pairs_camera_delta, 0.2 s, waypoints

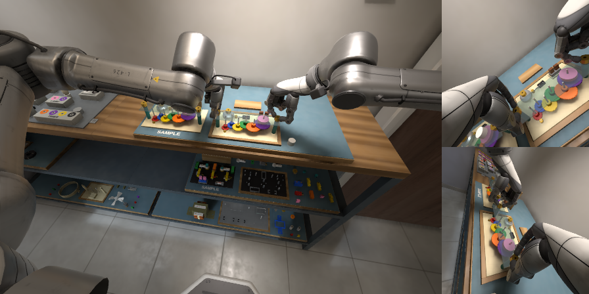R 176 -89 557, 0 68 74, -65 -56 51, 3, tips 18 37 122, 18 66 123, 7 47 78, -11 44 69. L -13 -111 577, 0 68 73, -21 72 -66, 3, tips 18 -38 122, 18 -67 123, 7 -47 79, -11 -44 70. Base. Camera 1297, 0 -68 -74

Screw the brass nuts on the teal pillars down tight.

R: position x=+0 y=+0 z=+0 rotation rx=-0.1 ry=+2.7 rz=+2.9 grip=-3 thumb thumb_x=+4 thumb_y=+35 thumb_z=-19 index index_x=+7 index_y=-31 index_z=-22 middle middle_x=+0 middle_y=+0 middle_z=-3 ring ring_x=+0 ring_y=+0 ring_z=-3 | L: position x=+0 y=+1 z=+1 rotation rx=+0.0 ry=+2.9 rz=+3.1 grip=-3 thumb thumb_x=+4 thumb_y=-34 thumb_z=-18 index index_x=+7 index_y=+32 index_z=-22 middle middle_x=+0 middle_y=+0 middle_z=-3 ring ring_x=+0 ring_y=+0 ring_z=-3 | base forward=+0 left=+0 turn_left=+0.0
